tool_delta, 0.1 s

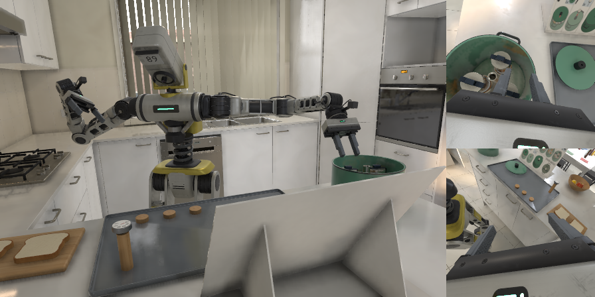R -532 121 1169, 66 56 -50, -32 -40 -86, 110. L 405 253 937, 8 76 -65, -99 1 -10, 40. Base. Camera 430, -1 23 97, 100 4 0

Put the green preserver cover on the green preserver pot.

R500500500 L502552502502501498500 B500500500
